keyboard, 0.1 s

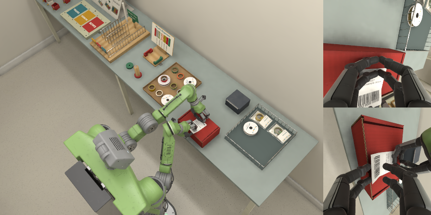R 38 1677 855, 49 79 38, 62 -61 48, 26, tips 18 -21 147, 18 21 147, -18 21 147, -18 -21 147. L 123 1693 930, 37 88 -29, 65 -47 -59, 0, tips 18 10 145, 18 -3 143, -18 -4 142, -18 8 147. Base. Camera 1789, -8 85 52, 100 9 0

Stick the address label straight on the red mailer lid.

R> d2 w1 x1
